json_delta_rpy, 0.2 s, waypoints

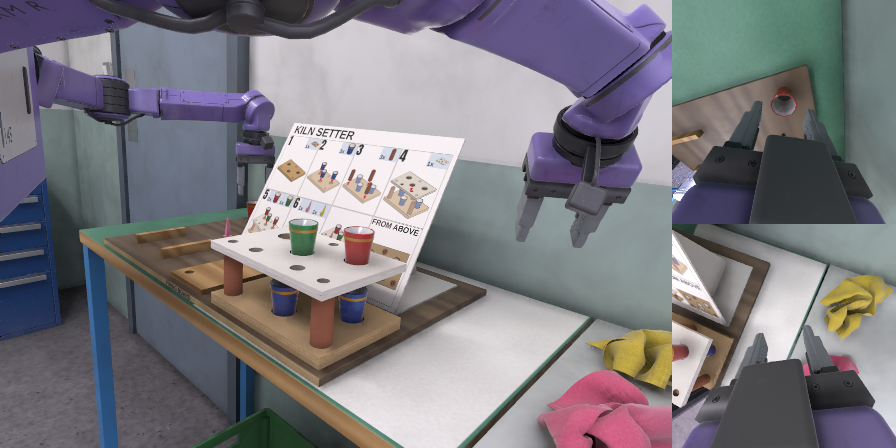R 697 -288 186, 34 45 -83, 80 -60 0, 52. L 543 493 93, -1 0 -100, 99 -12 -1, 60. Base. Camera 246 -637 307, 42 87 -25, 91 -42 6

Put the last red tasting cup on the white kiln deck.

{"right": {"position": {"x": -0.1, "y": -0.1, "z": 0.0}}, "left": {"position": {"x": 0.4, "y": -0.4, "z": -5.8}, "rotation": {"roll": 0.1, "pitch": -0.2, "yaw": 0.1}}, "base": {"forward": 0.0, "left": 0.0, "turn_left": 0.1}}
